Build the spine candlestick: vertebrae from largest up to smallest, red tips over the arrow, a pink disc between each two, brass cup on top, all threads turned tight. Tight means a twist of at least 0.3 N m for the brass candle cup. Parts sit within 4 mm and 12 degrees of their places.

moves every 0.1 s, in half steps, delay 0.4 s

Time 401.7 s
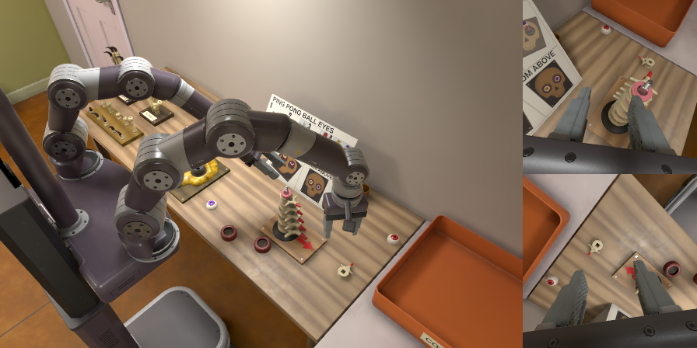C546 R543704397500600501401500489057e482614392 L506717465572565476469499405046e415632468

L503498544501460498500
L497498543501460498500
L492500542500460500500
L489500540500460500500
L485500540503462499500e494534487
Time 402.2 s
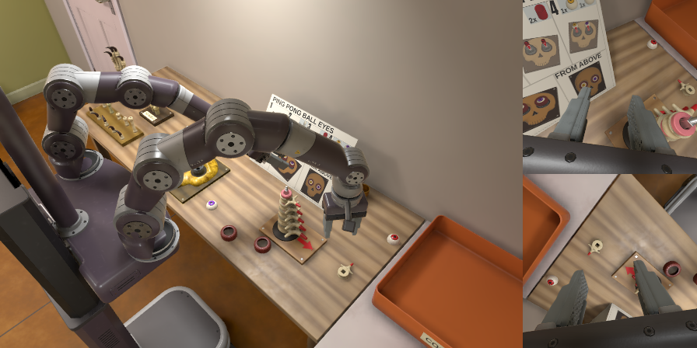C546 R543704398500600501401500489057e482614392 L511718477575566504505501400046e413637465

Re502500501 L483496539503462499500e501520491
L483494539502460497500e507514493
L481494538503460495500e510508492
L483488534504464493500e511504493
L487484529505470492500e510504495
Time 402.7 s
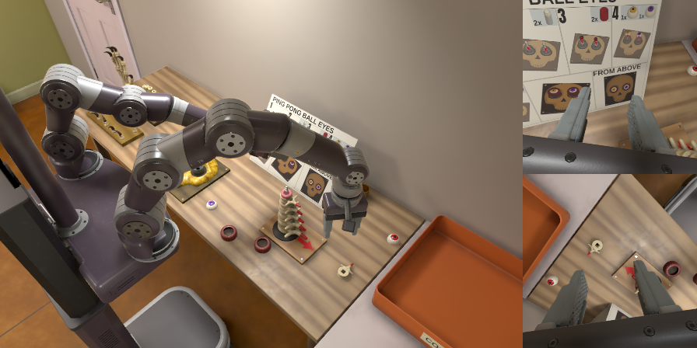C546 R543704398500600501401500489057e482614392 L509719489569566531540501408046e408649462

L489484521505478492500e508504495
L494486513504486493500
hold
L496498502501498498500
L496498500
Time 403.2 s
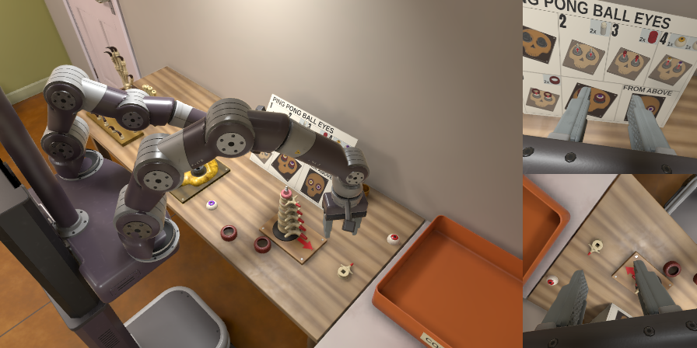C546 R543704398500600501401500489057e482614392 L506717498557562554568501426046e410651460

hold
hold
B499494496
B497483490
B495471483
